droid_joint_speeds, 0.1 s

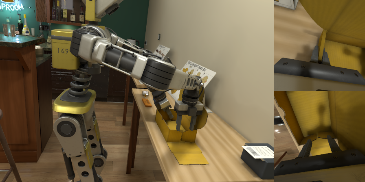R joints 80 37 -97 88 81 -76 -45, 484 -175 76, 3 0 -100, 99 14 3, 53. L joints 71 16 -106 98 32 -79 104, 468 29 33, 57 7 -82, 12 -99 0, 9. Torso joints 466. Base. Camera 200 -930 480, 7 95 -32, 99 -4 11

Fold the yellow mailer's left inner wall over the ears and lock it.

[0.00, 0.00, 0.00, 0.00, 0.00, 0.00, 0.00, 0.53, 0.00, 0.00, 0.00, 0.00, 0.00, 0.00, 0.00, 0.96, 0.000, 0.000, 0.000, 0.00]
